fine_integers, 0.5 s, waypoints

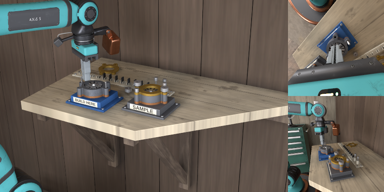R 360 -113 98, 0 0 -100, 58 82 0, 3. Camera -925 -918 712, 83 38 -42, 41 -91 -2
35983,-11296,9829,-9480,-29919,-26,270

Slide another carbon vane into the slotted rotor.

35948,-11451,9297,-9474,-29936,-6,0
